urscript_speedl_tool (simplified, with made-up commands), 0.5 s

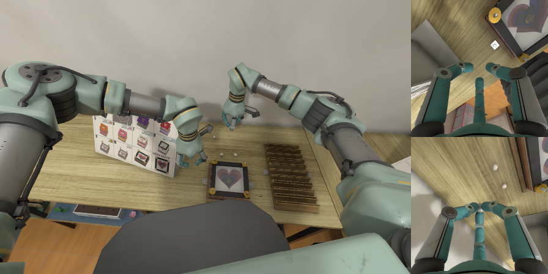R 116 536 515, 0 100 0, -91 0 -41, 8, tips 0 -10 146, 11 6 146, -12 7 146. L -53 539 336, 0 100 0, 94 0 -34, 27, tips 0 22 147, 19 -11 147, -19 -11 146. Base. Camera 668, 0 77 64, 100 0 0

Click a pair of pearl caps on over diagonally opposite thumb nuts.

right: speedl(in_tool([0.000, 0.003, -0.001, 0.00, 0.00, 0.00]), a=5)
right: rq_move(255)
right: set_thumb([0.000, 0.000, 0.000])
right: set_index([0.000, 0.000, 0.000])
right: set_middle([0.000, 0.000, 0.000])
left: speedl(in_tool([-0.002, -0.002, 0.000, 0.00, 0.00, 0.00]), a=5)
left: rq_move(206)
left: set_thumb([0.000, 0.000, 0.000])
left: set_index([0.000, 0.000, 0.000])
left: set_middle([0.000, 0.000, 0.000])
set_base([0.016, -0.007, -0.179])
